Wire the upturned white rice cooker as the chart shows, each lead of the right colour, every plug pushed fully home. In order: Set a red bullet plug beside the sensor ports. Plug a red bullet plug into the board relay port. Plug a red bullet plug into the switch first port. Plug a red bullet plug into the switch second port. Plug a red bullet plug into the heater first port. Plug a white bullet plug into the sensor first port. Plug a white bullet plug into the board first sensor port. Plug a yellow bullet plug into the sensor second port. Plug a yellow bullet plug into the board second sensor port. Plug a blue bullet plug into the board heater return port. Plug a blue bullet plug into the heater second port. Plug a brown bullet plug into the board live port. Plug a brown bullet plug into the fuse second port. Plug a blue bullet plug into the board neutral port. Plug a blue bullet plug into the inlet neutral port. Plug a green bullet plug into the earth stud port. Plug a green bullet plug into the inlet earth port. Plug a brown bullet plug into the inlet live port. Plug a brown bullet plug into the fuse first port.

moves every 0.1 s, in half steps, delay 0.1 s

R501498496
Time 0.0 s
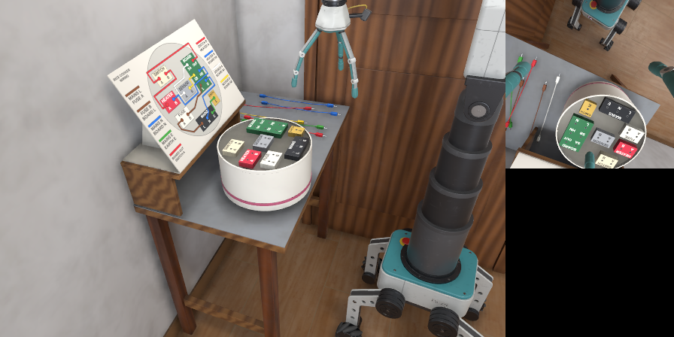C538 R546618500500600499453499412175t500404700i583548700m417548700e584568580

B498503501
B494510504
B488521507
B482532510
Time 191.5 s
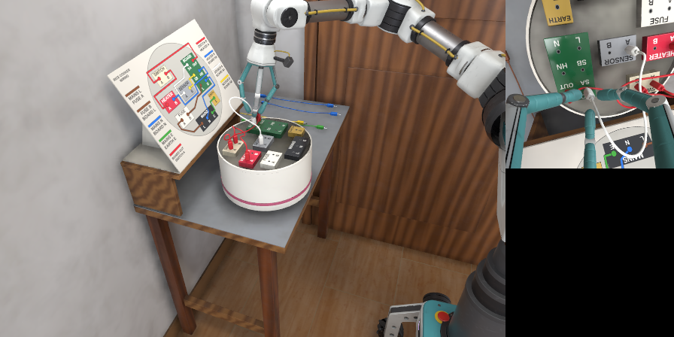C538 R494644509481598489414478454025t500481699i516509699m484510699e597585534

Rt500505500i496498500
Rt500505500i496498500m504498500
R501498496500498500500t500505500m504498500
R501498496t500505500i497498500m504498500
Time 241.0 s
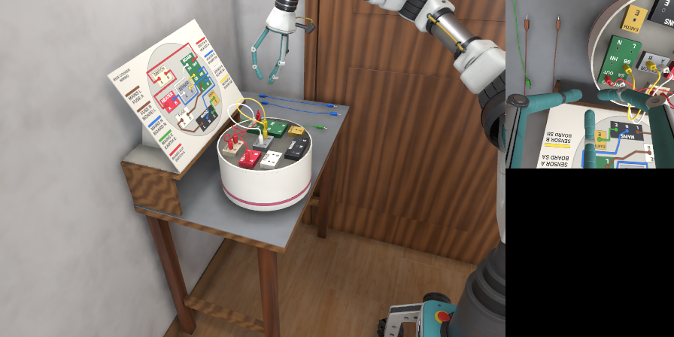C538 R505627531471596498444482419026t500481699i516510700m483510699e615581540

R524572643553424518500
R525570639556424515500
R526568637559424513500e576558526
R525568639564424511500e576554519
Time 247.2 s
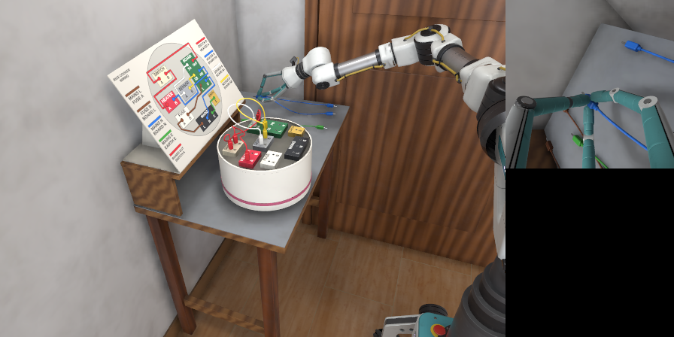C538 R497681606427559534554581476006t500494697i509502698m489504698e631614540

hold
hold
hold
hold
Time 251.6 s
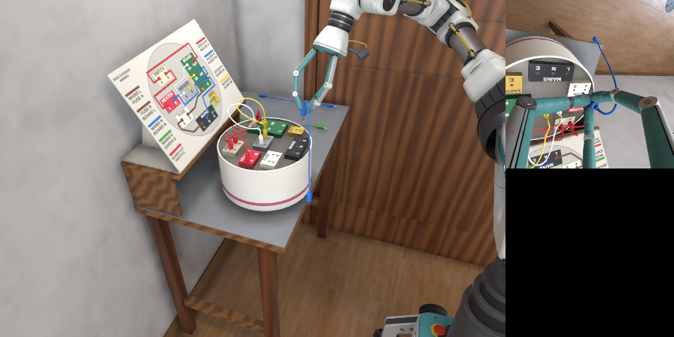C538 R527624473460584463446446435005t500494696i509503698m489505698e634592537

R399496595
R417494609t500502500m519494493
R436498614i480498493
R459524609
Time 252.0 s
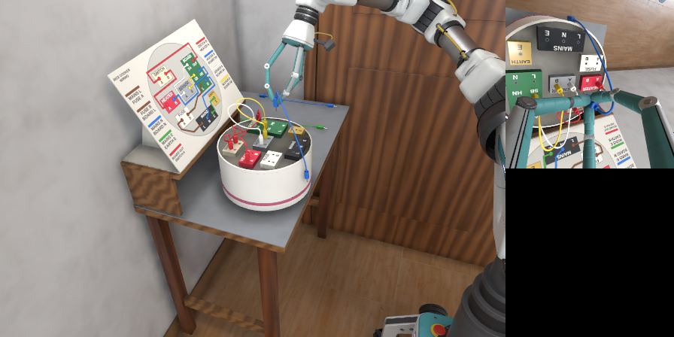C538 R509623489463583459438445444005t500494697i509503698m489505698e623589536

R477552600i481498493
R490580585e511536510
R499590571e516536510
R504590558e520530509
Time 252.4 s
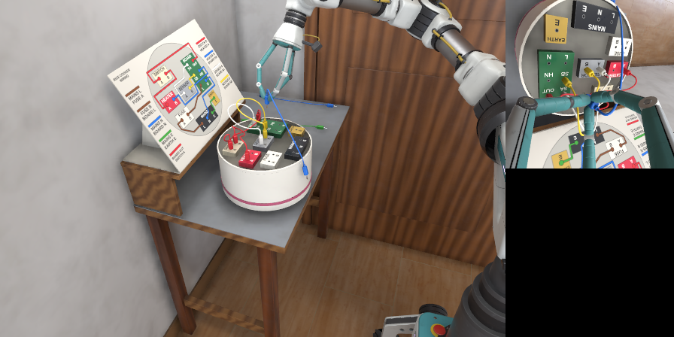C538 R505632506462583459439445443005t500494697i509503698m489505698e621593536

R504580546
R505554529
hold
R502506501
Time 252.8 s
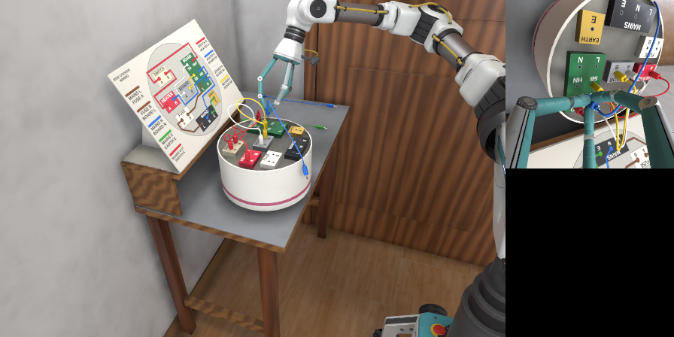C538 R505645514462583460439445443005t500494697i509503698m489505698e624598537

hold
Rm519495492
Rt500501499
R503500497i480498493
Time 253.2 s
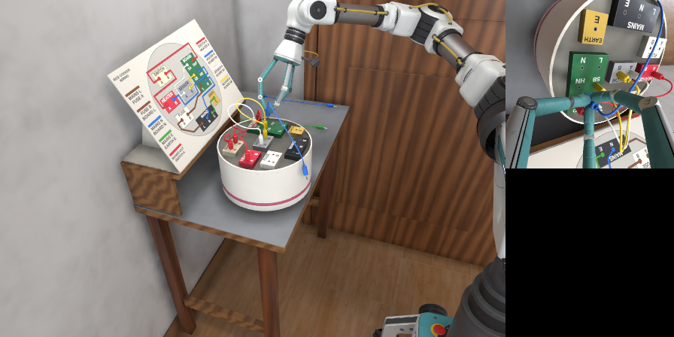C538 R505646514462583460439445443005t500494697i509503698m489505698e624598538

R506504496499500502500i481498493m519495493
R508510496
R506514496
R506514496t500501500
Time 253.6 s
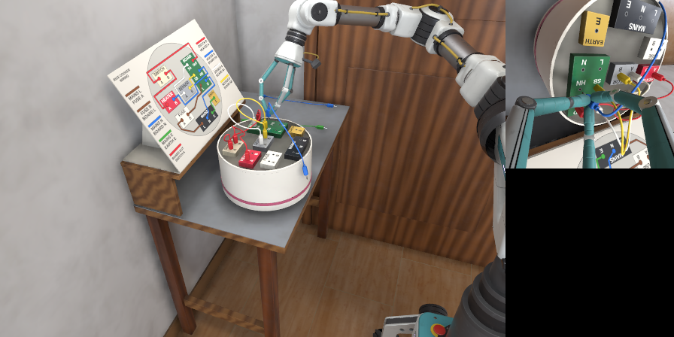C538 R506647513461583460439444444005t500494696i509503698m489505698e625599538

R503514497
R503512497
R501510496
R499508496i480498493
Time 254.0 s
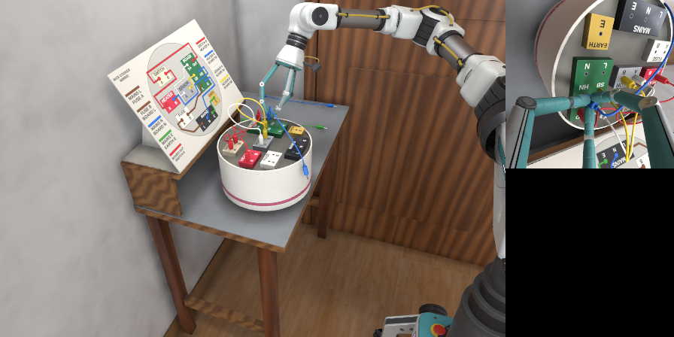C538 R506649513461583460439444444005t500494697i509503698m489505698e626600538

R499508496i480499493
R501508498i481499493
R501508498
hold
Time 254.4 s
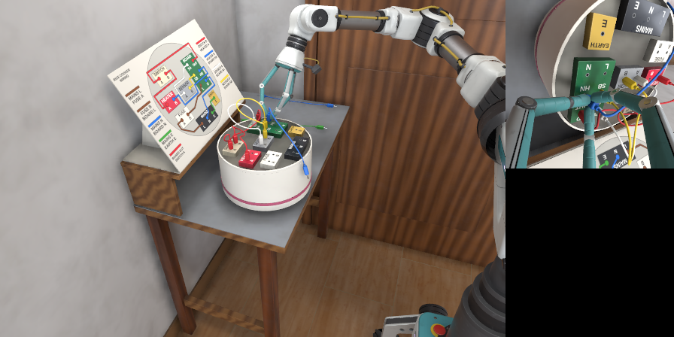C538 R506651513461583460439444444005t500494697i509503698m489505698e626600538

R501502496
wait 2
R501502496t500509497i470493487m529489487
R501504496t500517493i462487480m538484480
R501506496i461487479m539484479
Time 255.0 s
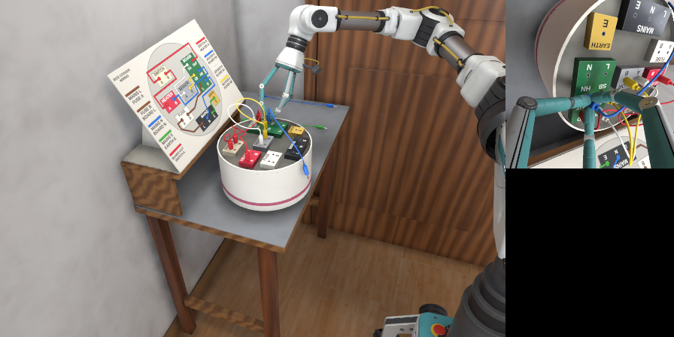C538 R506651513461583460439444444004t500496696i508504698m490505698e626600538

R501510496t500513494i462488480m537485480
R501512496t500511495i464489482m535486482
R499516496
R499518496t500512495i461487479m539484479
